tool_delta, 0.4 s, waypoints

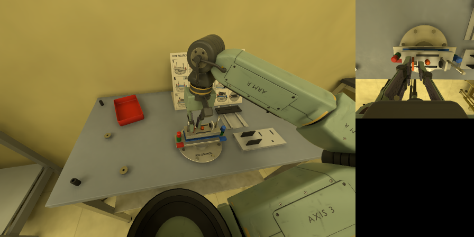R 64 343 307, -1 100 1, 99 0 17, 16. Base. Head 2 45. Camera 1329, 0 71 70, 100 0 0

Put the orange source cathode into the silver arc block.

R500500440500499501506 B500500500
